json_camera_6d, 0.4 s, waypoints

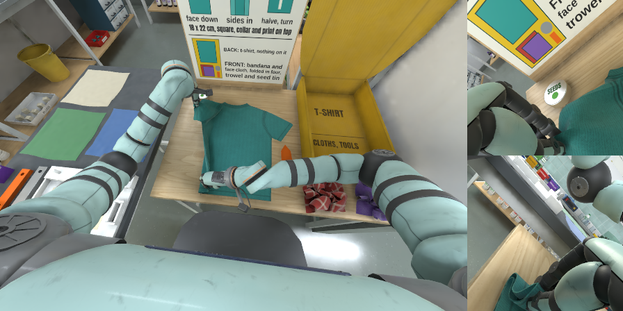R -90 102 548, -32 37 87, -92 -32 -21, 0, tips 11 32 106, 18 42 105, 4 42 106. L -144 -208 627, 2 46 89, 12 88 -45, 0, tips 13 -31 105, 18 -42 105, 3 -40 104. Base. Head 7 55. Camera 1345, -1 -46 -89
{"right": {"position": [-0.090, 0.102, 0.548], "rotation": [-0.201, 0.872, -0.445, -0.925, -0.319, -0.207], "gripper": 0.000, "thumb": [0.011, 0.032, 0.106], "index": [0.018, 0.042, 0.105], "middle": [0.004, 0.042, 0.106]}, "left": {"position": [-0.144, -0.208, 0.627], "rotation": [0.993, -0.113, 0.034, 0.116, 0.883, -0.455], "gripper": 0.000, "thumb": [0.013, -0.031, 0.105], "index": [0.018, -0.042, 0.105], "middle": [0.003, -0.040, 0.104]}, "base": [0.000, 0.000, 0.000], "head": [0.116, 0.968]}

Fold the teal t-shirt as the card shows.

{"right": {"position": [-0.090, 0.102, 0.548], "rotation": [-0.201, 0.872, -0.446, -0.925, -0.319, -0.207], "gripper": 0.000, "thumb": [0.014, 0.047, 0.101], "index": [0.017, 0.033, 0.102], "middle": [0.004, 0.037, 0.103]}, "left": {"position": [-0.171, -0.200, 0.636], "rotation": [0.963, -0.247, 0.111, 0.270, 0.855, -0.444], "gripper": 0.000, "thumb": [0.018, -0.066, 0.085], "index": [0.015, -0.019, 0.092], "middle": [0.005, -0.030, 0.098]}, "base": [0.000, 0.000, 0.000], "head": [0.116, 0.968]}
